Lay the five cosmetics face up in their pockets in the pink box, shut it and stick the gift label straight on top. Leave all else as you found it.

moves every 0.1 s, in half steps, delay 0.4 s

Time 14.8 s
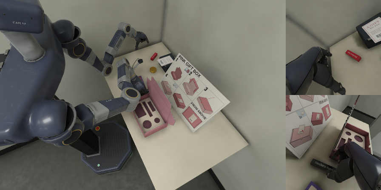C558 R499717398529594517549500413024t515520624i515574626m506543574r490540566l479539559e481653340 L496699493507600505419509442072t515512623i515394624m506456574r490460566l479461560e430689423

R498524498t500510498i501490498m500500498r500501498l500501498
R498518498t500500501i500501500m500500501r500501500l500500501
R498510496i500503501m500500501r500500501
Ri499506501l500500501
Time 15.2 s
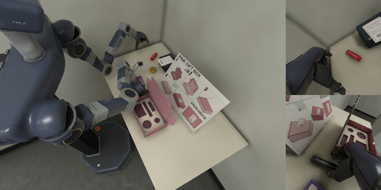C558 R499725399529594516549500413019t515523624i515570625m506544574r490540566l479539559e477656341 L496699493507600505419509442072t515512623i515394624m506456574r490460566l479461560e430689423

Rt500498500
Rt500506500i500495500
Rt500507500
Ri500494500
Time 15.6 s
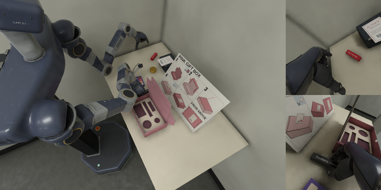C558 R499728399529594517549500413018t515524625i515570626m506544574r490540566l478539559e476658341 L496699493507600505419509442072t515512623i515394624m506456574r490460566l479461560e430689423

Rt500506500i500494500
Rt500506500i500494500
Rt500501499i500498499
Rt500507497i501492497m500500499r500500499
R500500498t501514495i502486495m500500497r500500497l501500498
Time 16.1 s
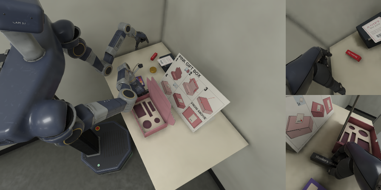C558 R499728399529594517549500413009t515530625i515565626m506544575r490540566l478539559e476658341 L496699493507600505419509442072t515512623i515394624m506456574r490460566l479461560e430689423

R500496498t502519494i503483494
R498478498m500500497r500500497l501501497
R498456498m500500497r500500497e516480497
R498436496t502517494m500500497r500500497l501500498e524472497
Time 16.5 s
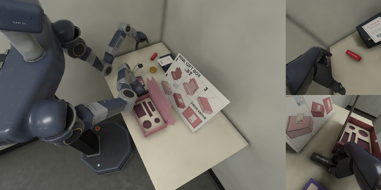C558 R499728399529594517549500413007t515531624i515562625m506544574r490540566l478539559e476658341 L496699493507600505419509442072t515512623i515394624m506456574r490460566l479461560e430689423

R498426496m500500497r500500497l500500498e524472495
R500450496
R500482498m500500497r500501497l500500498
hold
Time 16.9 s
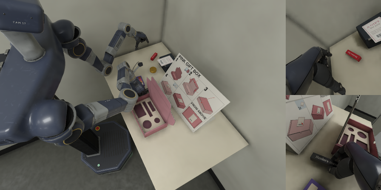C558 R499721399529594517550500413006t515532624i516562625m506544570r490540562l479540556e480654341 L496699493507600505419509442072t515512623i515394624m506456574r490460566l479461560e430689423

Rm500500497r500501498l500501498
hold
Rm500500497r500501498l500501498
hold
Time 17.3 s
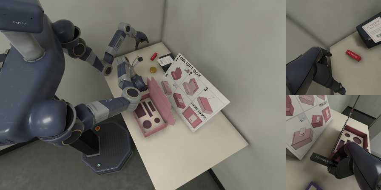C558 R499713399529594517550500413005t515533624i516562625m506544567r490540559l479540554e482652340 L496699493507600505419509442072t515512623i515394624m506456574r490460566l479461560e430689423

R498500496
Rm500501499r499502499
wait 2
R495464524502484498500
R492428552502468500500
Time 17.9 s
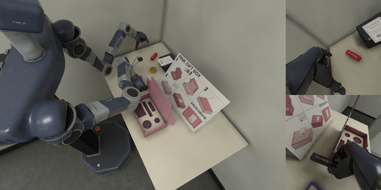C558 R499713399529594517549500413006t515533624i516562625m506545563r490543556l478541551e482652340 L496699493507600505419509442072t515512623i515394624m506456574r490460566l479461560e430689423

R489418561500462500500
R486420555500462500500e505450522
R478418541500462500500e512450509
R471418525500462500500e518456497
R464422502502462500500e525462485
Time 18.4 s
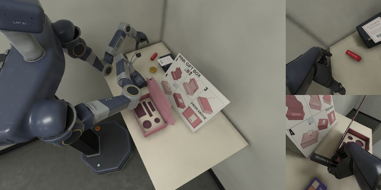C558 R498703406526594522562500422006t515533624i516562625m506545562r490543556l478541551e482645343 L496699493507600505419509442072t515512623i515394624m506456574r490460566l479461560e430689423

R461430480502462502500
R474456459500464502500
R490484444500464500500
R505508434500462500500
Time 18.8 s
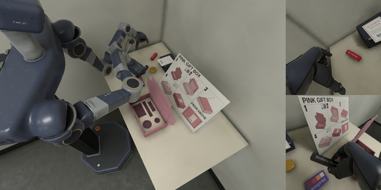C558 R493685415519594528583500444006t515533624i516562625m506545562r490543556l478541551e487635343 L496700493507600505419509442072t515512623i515394624m506456574r490460566l479461560e430689423

R517522427500462500500e546508398
R523534421500462502500e541508380
R526540419500462502500e530510369
R528546417500464502500e518510359
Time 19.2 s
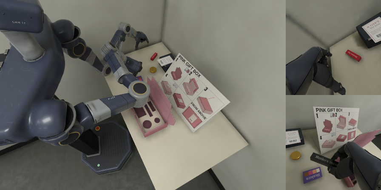C558 R488677406510594533595501470006t515533624i516562625m506545562r490543556l478541551e497635327 L496699493507600505419509442072t515512623i515394624m506456574r490460566l479461560e430689423

R532550417500464500500e504506354
R534550414500462500500e488498352
R534550414500462502500e474492357
R530552419502466502500t503516495e465488375
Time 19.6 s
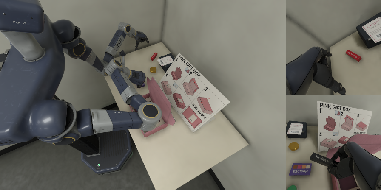C558 R494686389499594534600502499006t515533624i516562625m506545562r490543556l478541551e504637299 L496699493507600505419509442072t515512623i515394624m506456574r490460566l479461560e430689423

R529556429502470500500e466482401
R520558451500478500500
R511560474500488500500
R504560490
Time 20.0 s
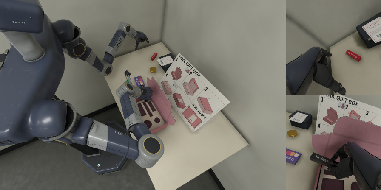C558 R501698370489594532596502527006t515533624i516562625m506545562r490543556l478541551e499635268 L496700493507600505419509442072t515512623i515394624m506456574r490460566l479461560e430689423

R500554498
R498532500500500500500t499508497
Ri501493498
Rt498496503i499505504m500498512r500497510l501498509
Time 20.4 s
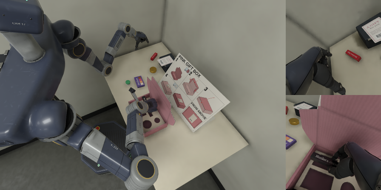C558 R505711361484594531591502541000t517537623i517557624m506545562r490543556l478541551e494639260 L496699493507600505419509442072t515512623i515394624m506456574r490460566l479461560e430689423

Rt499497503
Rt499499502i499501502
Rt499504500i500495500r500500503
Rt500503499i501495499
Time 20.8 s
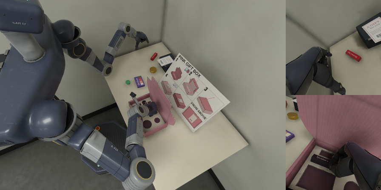C558 R505717361484594531591502541000t516542622i517553623m506545563r490543556l478541551e493643260 L496699493507600505419509442072t515512623i515394624m506456574r490460566l479461560e430689423

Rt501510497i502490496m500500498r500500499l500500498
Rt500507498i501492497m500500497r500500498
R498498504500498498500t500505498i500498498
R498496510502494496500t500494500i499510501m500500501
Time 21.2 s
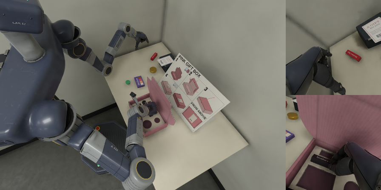C558 R505717361484594531591502541000t515540624i516554626m506543574r490540566l479539560e493643260 L496699493507600505419509442072t515512623i515394624m506456574r490460566l479461560e430689423

R498496510t500484500i498520501r500500502l500500501
Rt500482500i498523500m500500503l500500502
hold
hold
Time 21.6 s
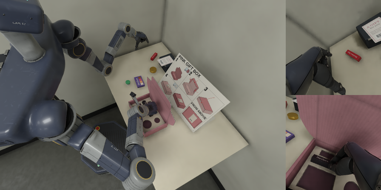C558 R505717362485594531591501542000t515539625i517550625m506543571r490540564l479539558e493643261 L496699493507600505419509442072t515512623i515394624m506456574r490460566l479461560e430689423

hold
hold
R498500498
R498506498
